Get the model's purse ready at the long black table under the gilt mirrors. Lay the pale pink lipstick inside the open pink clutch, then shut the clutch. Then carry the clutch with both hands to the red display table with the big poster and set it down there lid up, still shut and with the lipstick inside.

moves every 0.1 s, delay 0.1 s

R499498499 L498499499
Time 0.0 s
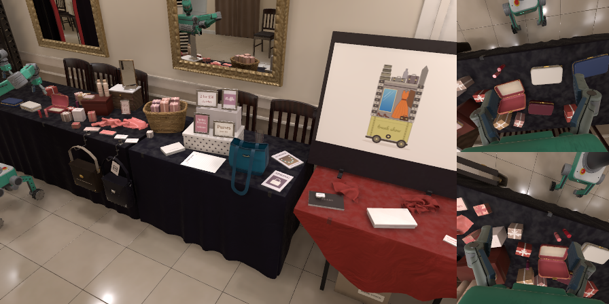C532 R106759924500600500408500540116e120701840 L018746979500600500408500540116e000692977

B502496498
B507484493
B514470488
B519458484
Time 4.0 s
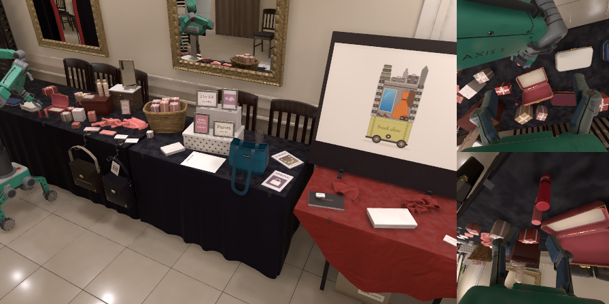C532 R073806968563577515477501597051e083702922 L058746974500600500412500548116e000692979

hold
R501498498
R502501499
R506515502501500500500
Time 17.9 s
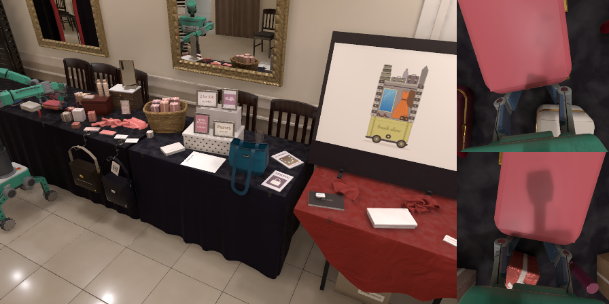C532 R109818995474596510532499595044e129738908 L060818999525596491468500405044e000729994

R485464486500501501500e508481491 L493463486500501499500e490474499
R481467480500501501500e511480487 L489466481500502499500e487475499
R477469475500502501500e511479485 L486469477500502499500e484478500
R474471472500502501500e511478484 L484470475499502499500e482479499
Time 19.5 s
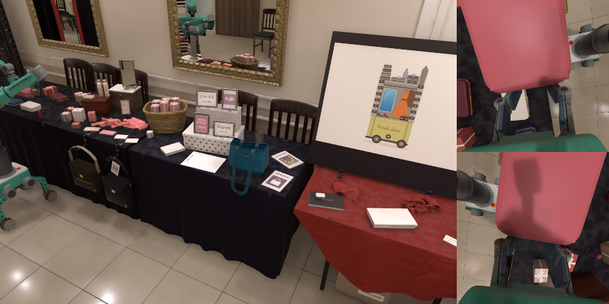C532 R076772950476596514547499588044e140699878 L030772974524596488454500411044e000693986

R488489489 L495489489500501499500
R493494495 L499493494
hold
hold
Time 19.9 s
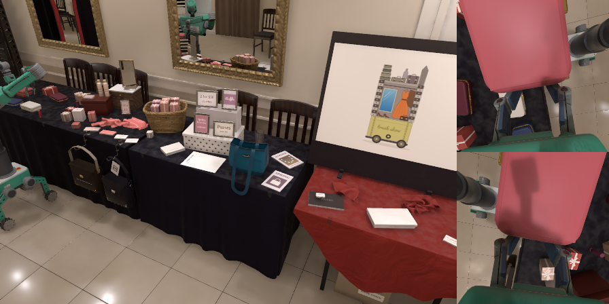C532 R073769946476596514548499588044e140698876 L027769970524596487452500412044e000691986

hold
B499496500
B497483500
B494468500
B493458501
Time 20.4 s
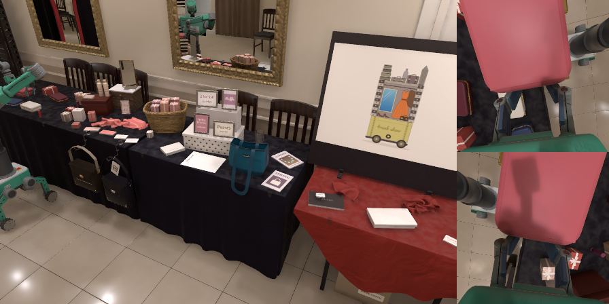C532 R074769944477596513548500588044e145698871 L029770969524596487452500412044e000691981

B493458500
B494468500
B497486500
L493498503
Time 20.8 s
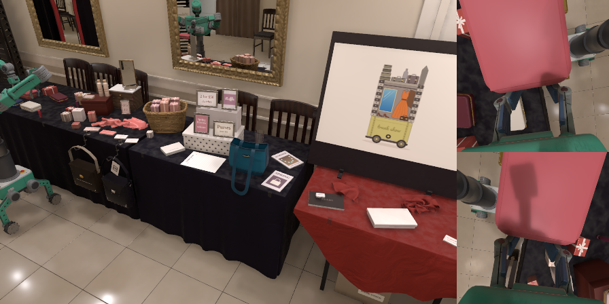C532 R093770931475596514548500588044e157698863 L047769955522597488452500412044e000691972

B500504500
B499502500
B499498500
B500495500
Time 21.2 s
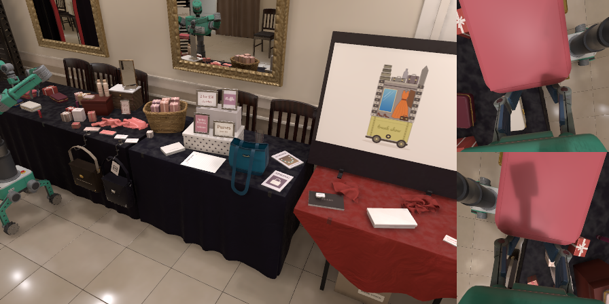C532 R086769934477596513548500588045e154697865 L041769959524596487452500412044e000692973

B500493500
B499494500
B499495500
B499496500
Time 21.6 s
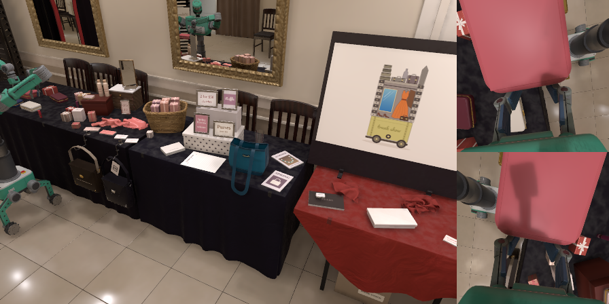C532 R091769931476596513548500588045e158698862 L045769956523596487452500412044e000691971

B499495500
B499495500
B499494500
B499493500
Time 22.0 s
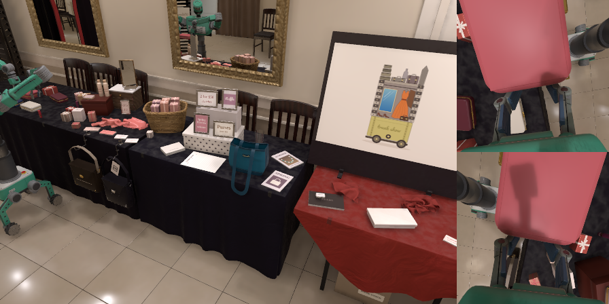C532 R092769930476596513548500588045e159698861 L046769955524596487452500412044e000691970

B498492500
B498492500
B499491500
B499491500
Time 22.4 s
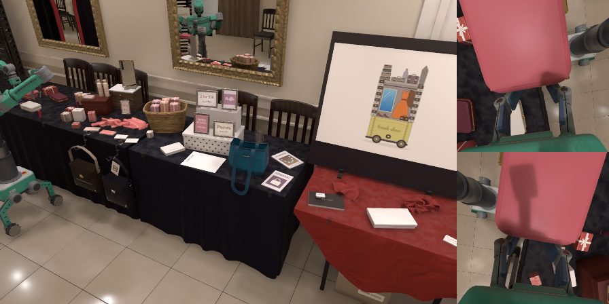C532 R095769928476596513548500588045e162698858 L049769952524596487452500412044e000691967

B498491500
B498491500
B498491500
B498490500
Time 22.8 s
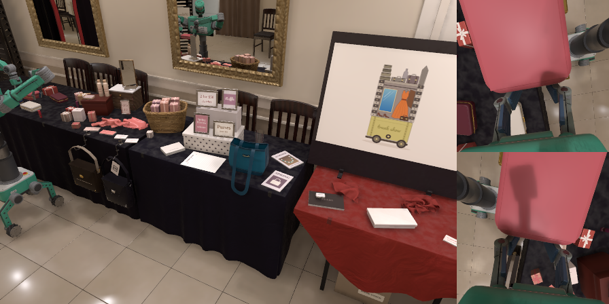C532 R098769926476596513548500588045e165698856 L052769950524596487452500412044e000691965

B498490500
B498489500
B498489500
B498489501
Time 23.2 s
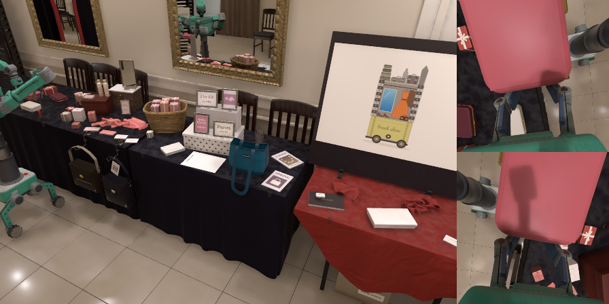C532 R102769922476596513548500588045e169698853 L056769947524596487452500412044e000691962

B498490500
B498490500
B498489500
B498489500
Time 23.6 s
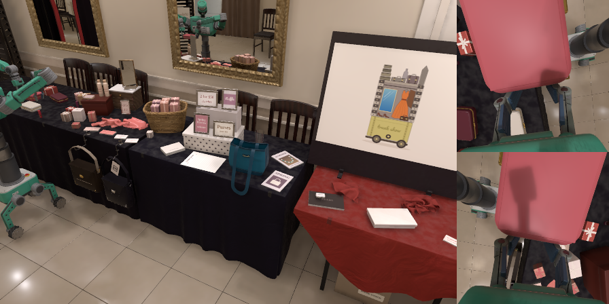C532 R105769919476596513548500588045e173698850 L060769944524596487452500412044e000691959

B498489500
B498490500
B498490500
B498490500
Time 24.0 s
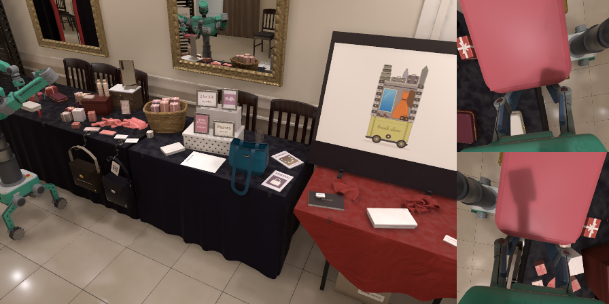C532 R109769916476596513548500588045e176698847 L064769941524596487452500412044e000691956

B498490500
B498490500
B498490500
B498491500
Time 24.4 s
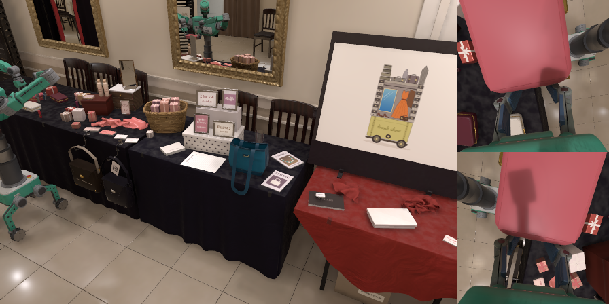C532 R112769913476596513548500588045e180698844 L067769938524596487452500412044e000691953

B499491500
B499492500
B498492500
B498492500
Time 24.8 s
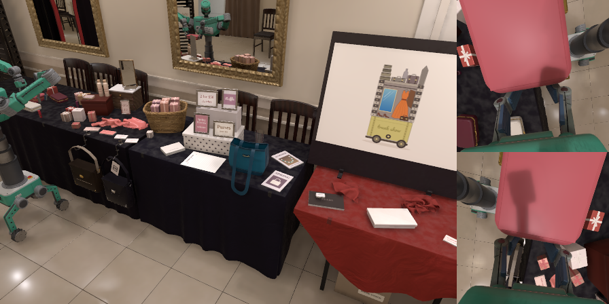C532 R115769912476596513548500588045e183698842 L070769936524596487452500412044e000691951

B499493500
B499494500
B499494500
B499494500
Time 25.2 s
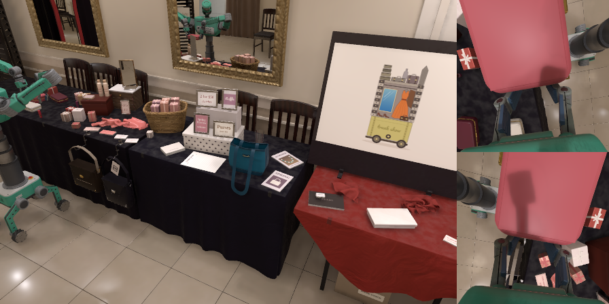C532 R118769910476596513548500588045e185698840 L072769934524596487452500412044e000691949

B499495500
B499495500
B499496500
B499497501
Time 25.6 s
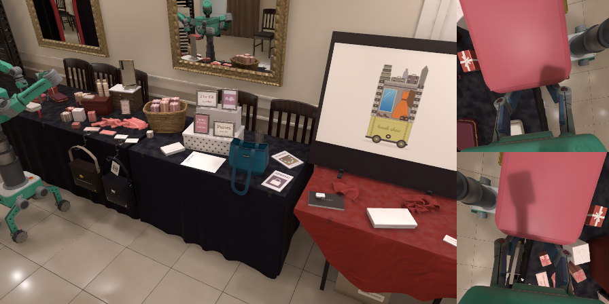C532 R119769908476596513548500588045e187698838 L074769932524596487452500412044e000691947

B500497500
hold
B500499500
hold
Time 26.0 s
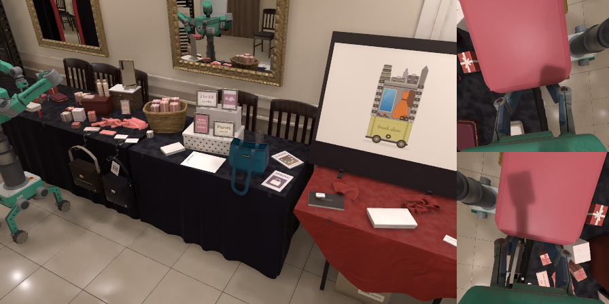C532 R120769907476596513548500588045e187698838 L075769932524596487452500412044e000691947

B499498500
B498488500
B495473500
B493461501
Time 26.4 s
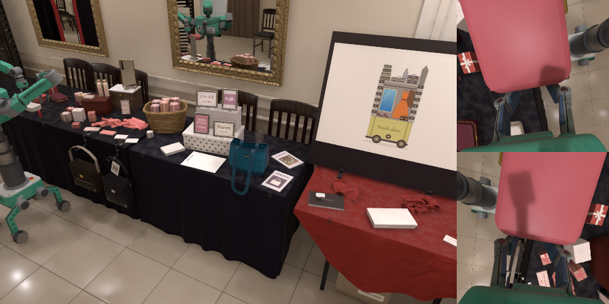C532 R121769906477596513548500588045e192698834 L075769931524596487452500412044e000691943

B492457501
B493463500
B496479500
hold
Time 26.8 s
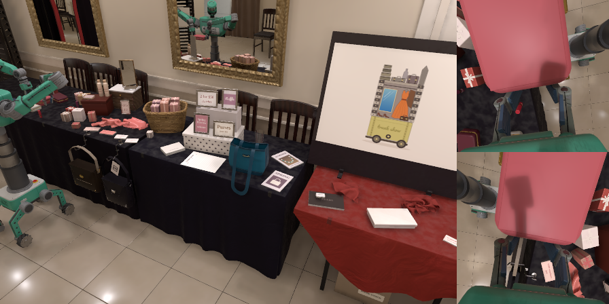C532 R140769892475596514548500588044e205698824 L094769917522597488452500412044e000691933

B500503500
B500503500
B500499500
B499496500
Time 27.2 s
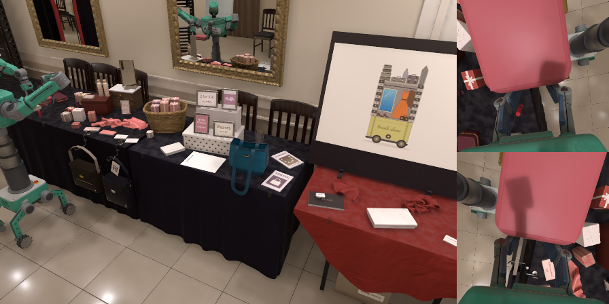C532 R134769896476596513548500588045e202697827 L089769920524596487452500412044e000692934

B499494500
L509496494500500500500 B499494500
B499494500
B499495500
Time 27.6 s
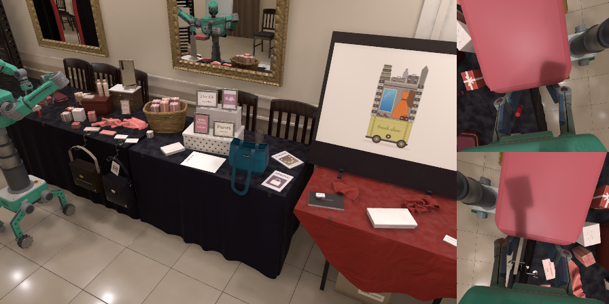C532 R138769893476596513548500588044e205698824 L092769917523596487452500412044e000691932

B499496500
B499496500
B499494500
B499493500
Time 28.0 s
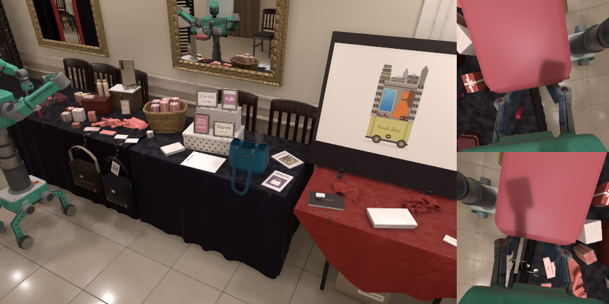C532 R139769892476596513548500588045e207698822 L094769916523596487452500412044e001691931

L503497497 B499492500
B499492500
B498492500
B498492500
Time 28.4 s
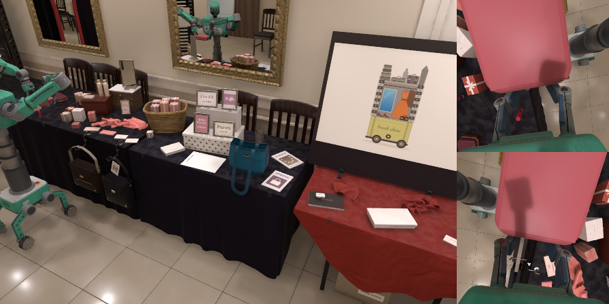C532 R142769890476596513548500588045e210698820 L097769914523596487452500412044e003691929

B498491500
B498490500
B498490500
B498490500
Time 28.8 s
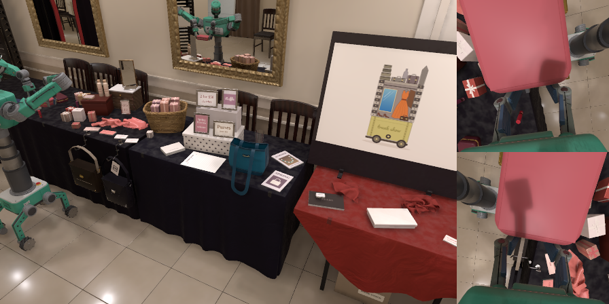C532 R145769887476596513548500588045e213698818 L100769911524596487452500412044e007691926

B498490500
B498490500
B498490500
B498490500
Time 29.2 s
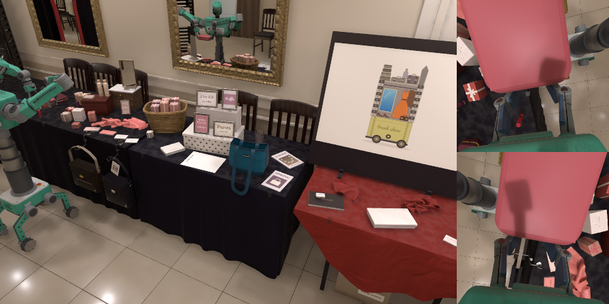C532 R149769884476596513548500588045e216698815 L103769908523596487452500412044e010691923

B498489500
B498489500
B498489500
B498489500
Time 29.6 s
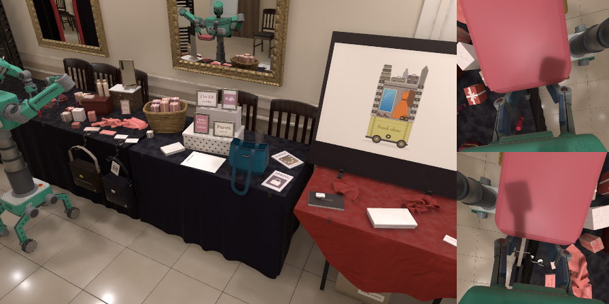C532 R153769881476596513548500588045e220698812 L107769905523596487452500412044e014691920

B498489500
B498490500
B498490500
B498490500
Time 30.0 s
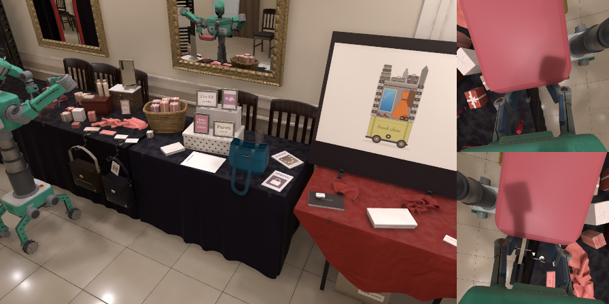C532 R156769878476596513548500588045e224698809 L110769903523596487452500412044e018691917

B499490500
B499490500
B498490500
B498491500
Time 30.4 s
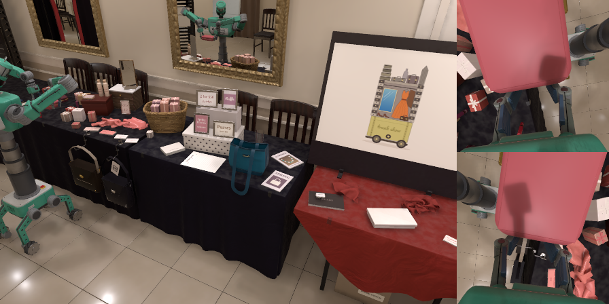C532 R160769875476596513548500588045e227698806 L114769900523596487452500412044e021691914

B498491500
B498491500
B498492501
B499493501
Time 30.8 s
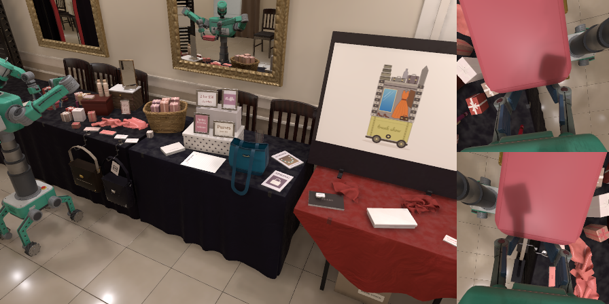C532 R162769873476596513548500588045e230698804 L117769897523596487452500412044e024691912

B499493500
B499493500
B499493500
B499494500
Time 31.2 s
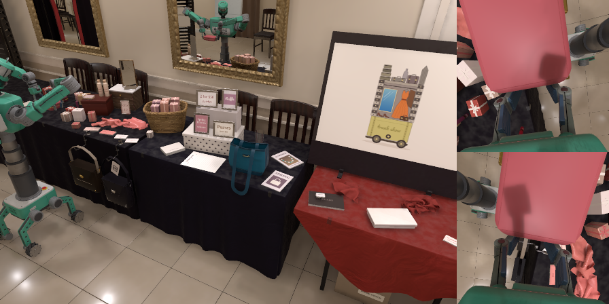C532 R165769871476596513548500588045e233698802 L120769895523596487452500412044e026691910

B499495500
B499495500
B499496500
B499496500
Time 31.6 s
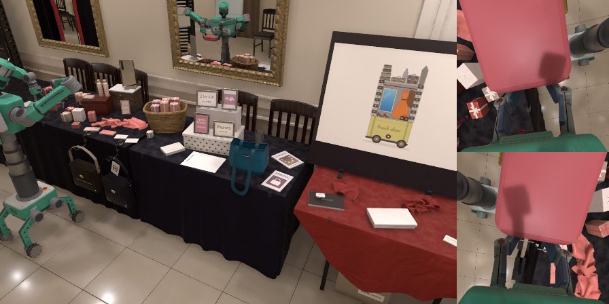C532 R167769870476596513548500588045e234698800 L121769894523596487452500412044e028691909

hold
B500498500
B500498500
hold
